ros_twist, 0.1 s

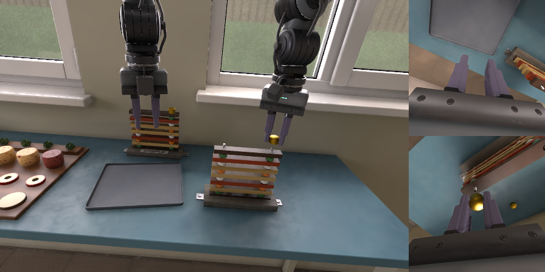R 288 -62 202, 0 0 -100, 36 93 0, 24. L 276 252 224, 0 0 -100, 32 -95 0, 30. Base. Camera -188 110 429, 89 0 -45, 4 -100 6

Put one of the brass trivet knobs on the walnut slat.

right_twist: {linear: {x: -0.032, y: 0.010, z: -0.020}, angular: {x: 0.00, y: 0.00, z: 0.00}}
right_gripper: {position: 0.000}
left_twist: {linear: {x: 0.000, y: 0.000, z: 0.000}, angular: {x: 0.00, y: 0.00, z: 0.00}}
left_gripper: {position: 0.030}
cmd_vel: {linear: {x: 0.000, y: 0.000}, angular: {z: 0.00}}
